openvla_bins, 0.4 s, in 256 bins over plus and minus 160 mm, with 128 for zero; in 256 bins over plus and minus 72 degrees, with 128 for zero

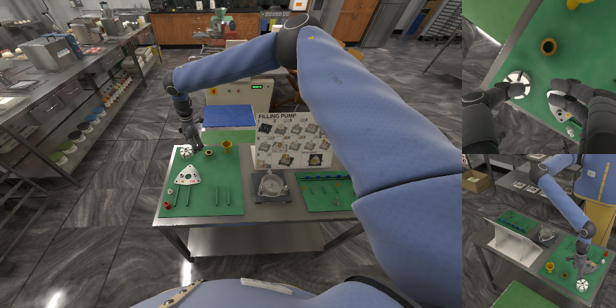R -202 -37 887, 1 69 73, 59 58 -56, 41, tips 0 -36 162, 15 27 160, -15 28 160. Base. Camera 723, 0 -68 -73

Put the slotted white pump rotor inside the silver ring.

89 124 152 128 131 132 60 128 130 127 128 128 128 128 128 128 128 128 128
